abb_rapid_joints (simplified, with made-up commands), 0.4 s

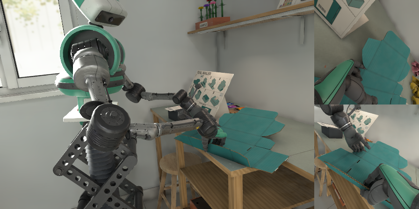R joints 15 53 -33 103 86 -40 -25, 436 -154 23, -7 36 -93, 74 64 19, 0, tips 16 29 124, 20 42 123, 4 42 123, -11 46 119, -27 49 110. L joints 29 29 -52 102 15 -51 149, 526 -6 64, 44 -83 -33, -48 -53 69, 55, tips 15 1 124, 16 -95 125, 6 -43 74, -10 -40 66, -22 -39 60. Torso joints 288. Base. Camera 180 -1002 422, 7 97 -23, 99 -9 -9
T_ROB_R: MoveAbsJ [15.0,52.8,-33.5,102.6,85.7,-40.1,-25.0], v10, fine, tool0;
T_ROB_R: g_MoveTo 0.0;
T_ROB_R: Set_thumb [16.0,29.1,123.5];
T_ROB_R: Set_index [20.2,42.4,122.7];
T_ROB_R: Set_middle [4.3,42.3,122.8];
T_ROB_R: Set_ring [-11.2,45.6,118.9];
T_ROB_R: Set_little [-27.1,48.8,109.6];
T_ROB_L: MoveAbsJ [28.6,29.3,-52.1,102.4,15.1,-51.5,149.1], v10, fine, tool0;
T_ROB_L: g_MoveTo 55.2;
T_ROB_L: Set_thumb [15.1,0.8,124.4];
T_ROB_L: Set_index [15.8,-95.3,125.2];
T_ROB_L: Set_middle [6.2,-43.4,74.2];
T_ROB_L: Set_ring [-10.3,-40.1,66.2];
T_ROB_L: Set_little [-21.8,-38.9,59.7];
Set_torso [287.6];
Set_base [0.0,0.0,0.0];

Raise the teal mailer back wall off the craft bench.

T_ROB_R: MoveAbsJ [15.5,53.7,-34.0,103.2,84.3,-41.5,-23.3], v20, fine, tool0;
T_ROB_R: g_MoveTo 2.3;
T_ROB_R: Set_thumb [16.0,26.9,123.3];
T_ROB_R: Set_index [21.1,49.1,124.5];
T_ROB_R: Set_middle [4.2,46.4,122.9];
T_ROB_R: Set_ring [-11.3,48.6,118.9];
T_ROB_R: Set_little [-27.0,53.1,109.6];
T_ROB_L: MoveAbsJ [28.3,29.1,-52.1,102.4,14.9,-51.0,149.3], v10, fine, tool0;
T_ROB_L: g_MoveTo 51.1;
T_ROB_L: Set_thumb [15.3,0.0,125.0];
T_ROB_L: Set_index [13.8,-87.3,126.2];
T_ROB_L: Set_middle [6.2,-43.6,74.8];
T_ROB_L: Set_ring [-10.4,-40.5,66.3];
T_ROB_L: Set_little [-21.5,-38.9,59.7];
Set_base [-0.1,0.0,0.0];
